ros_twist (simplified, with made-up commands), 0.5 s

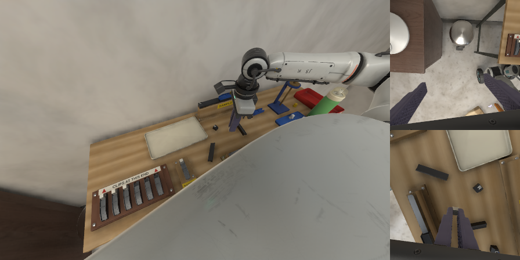R 324 -368 892, 0 -1 -100, 80 -60 1, 11. L 322 493 1125, 0 0 -100, 0 -100 0, 128. Base. Head -35 52. Camera 131 -43 1313, 50 -35 -79, -57 -82 0

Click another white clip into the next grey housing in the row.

right_twist: {linear: {x: 0.049, y: 0.263, z: 0.001}, angular: {x: -0.01, y: 0.00, z: 1.28}}
right_gripper: {position: 0.000}
left_twist: {linear: {x: 0.000, y: 0.000, z: 0.000}, angular: {x: 0.00, y: 0.00, z: 0.00}}
left_gripper: {position: 0.128}
cmd_vel: {linear: {x: 0.000, y: 0.000}, angular: {z: 0.000}}
head: {pan: 0.00, tilt: 0.00}
